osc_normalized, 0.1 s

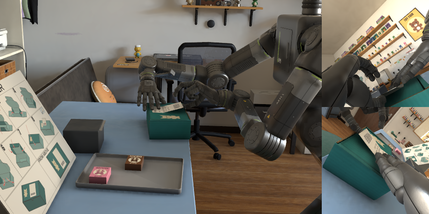R 529 -150 887, -2 27 -96, -12 95 27, 31, tips 56 103 74, 33 144 96, 8 155 99, -19 139 103, -40 123 85. L 424 -70 970, 88 10 -46, -45 -9 -89, 38, tips 15 -17 123, 23 -71 125, 6 -71 125, -10 -41 64, -22 -40 58. Base. Camera 456 1342 1341, 2 -96 -27, -100 -3 3

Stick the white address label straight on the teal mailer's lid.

[-0.004, 0.000, 0.002, 0.000, 0.000, 0.000, 0.67, 0.000, 0.000, 0.000, 0.000, 0.000, 0.000, -0.007, -0.004, 0.003, 0.004, 0.017, -0.017, 0.000, 0.000, 0.000, -0.004, 0.000, 0.002, 0.000, 0.000, 0.000, 0.25, 0.002, -0.008, 0.000, 0.000, 0.000, 0.000, 0.000, 0.000, 0.000, 0.000, 0.000, 0.000, 0.000, 0.000, 0.000, 0.000, 0.000, 0.000]
